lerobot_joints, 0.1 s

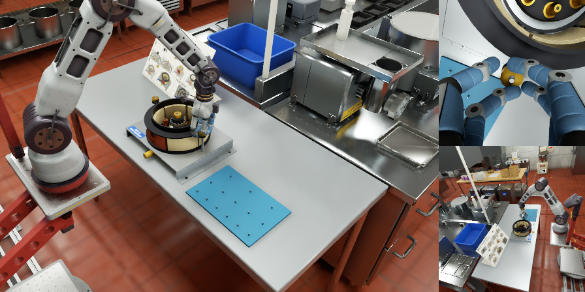R joints 18 28 113 2 40 -48, 742 -149 143, -2 4 -100, 89 46 0, 8, tips 18 -21 146, 18 2 142, -18 20 146, -18 4 138. Torso joints 432. Base. Camera 31 -988 1012, 52 55 -65, 74 -67 3
{"j1.pos": 18.4, "j2.pos": 28.5, "j3.pos": 113.4, "j4.pos": 2.4, "j5.pos": 40.1, "j6.pos": -47.7, "grip.pos": 6, "thumb_x.pos": 18.5, "thumb_y.pos": -21.4, "thumb_z.pos": 146.2, "index_x.pos": 18.4, "index_y.pos": 2.3, "index_z.pos": 142.3, "middle_x.pos": -18.4, "middle_y.pos": 20.0, "middle_z.pos": 146.2, "ring_x.pos": -18.4, "ring_y.pos": 4.2, "ring_z.pos": 137.8, "t1.pos": 431.9, "forward.pos": 0.0, "left.pos": 0.0, "turn_left.pos": 0.0}

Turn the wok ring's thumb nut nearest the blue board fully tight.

{"j1.pos": 17.6, "j2.pos": 27.2, "j3.pos": 114.7, "j4.pos": 0.2, "j5.pos": 38.1, "j6.pos": -41.6, "grip.pos": 38, "thumb_x.pos": 18.4, "thumb_y.pos": -23.0, "thumb_z.pos": 146.2, "index_x.pos": 18.4, "index_y.pos": 42.7, "index_z.pos": 145.8, "middle_x.pos": -18.4, "middle_y.pos": 22.4, "middle_z.pos": 146.2, "ring_x.pos": -18.4, "ring_y.pos": -49.6, "ring_z.pos": 146.2, "t1.pos": 432.1, "forward.pos": 0.0, "left.pos": 0.0, "turn_left.pos": 0.0}
